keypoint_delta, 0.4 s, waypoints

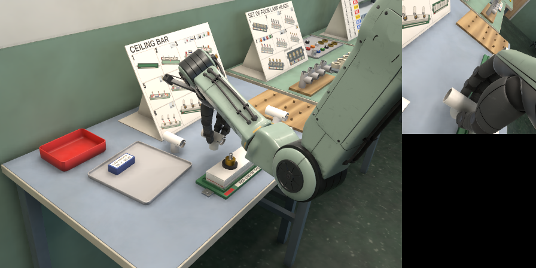R 78 538 923, 1 100 0, 62 -1 78, 23, tips 19 35 149, 30 77 149, 9 77 150, -14 52 67. Base. Camera 624, 4 50 86, 100 -7 0

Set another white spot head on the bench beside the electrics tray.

R461536495508501512487501487t501513497i499494498m500492497r500499500 B500500500
